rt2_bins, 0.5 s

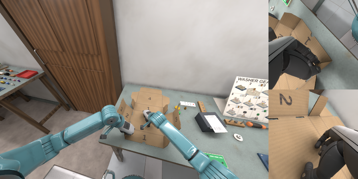R 490 15 -1, 1 1 -100, 90 43 2, 26, tips 16 18 106, 16 75 108, 6 44 74. L 354 127 57, 17 27 -95, -9 96 26, 0, tips 15 -41 123, 22 -54 125, 4 -55 125. Base. Head 13 42. Camera 128 18 632, 72 17 -67, 23 -97 0

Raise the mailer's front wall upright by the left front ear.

0 128 128 128 128 128 128 183 128 128 128 128 128 128 128 128 128 148 127 142 128 177 143 255 128 128 128 128 129 128 128 129 128 128 128 128 128 128
